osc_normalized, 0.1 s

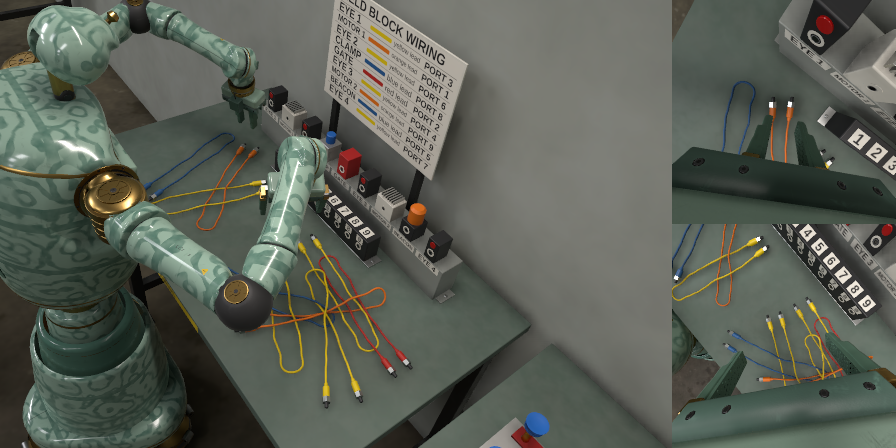R 411 -317 1072, 16 30 -94, 89 -46 0, 110. L 561 114 971, 19 10 -98, 40 -91 -2, 32. Base. Camera -125 -1019 1937, 49 51 -71, 79 -60 12

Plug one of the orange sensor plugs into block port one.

[0.000, 0.000, 0.000, 0.000, 0.000, 0.000, -1.00, 0.009, -0.019, -0.113, 0.006, -0.006, 0.014, 0.42, 0.000, 0.000, 0.000]
